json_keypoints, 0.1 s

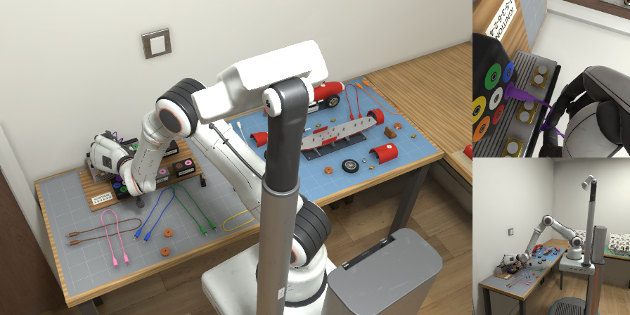R 786 154 101, 75 -55 -37, 60 80 4, 0, tips 24 53 156, 27 77 158, 9 64 88, -14 61 79, -32 59 72. Base. Camera -407 447 1269, 58 -37 -73, -54 -84 -1
{"arm": {"points": [695.6, 219.4, 145.6, 779.6, 145.9, 100.4, 791.6, 161.9, 101.2], "thumb": [23.9, 53.2, 155.5], "index": [27.4, 77.5, 158.0], "middle": [8.9, 64.0, 88.3], "ring": [-14.0, 60.9, 79.3], "little": [-31.6, 59.2, 71.6]}, "base": [0.0, 0.0, 0.000]}

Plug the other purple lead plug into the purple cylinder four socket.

{"arm": {"points": [695.4, 220.6, 143.6, 779.6, 147.4, 98.2, 791.6, 163.4, 99.2], "thumb": [26.2, 66.4, 149.1], "index": [28.9, 64.5, 150.8], "middle": [8.9, 64.0, 88.1], "ring": [-14.2, 60.9, 79.5], "little": [-31.1, 59.2, 71.4]}, "base": [0.0, 0.1, 0.000]}
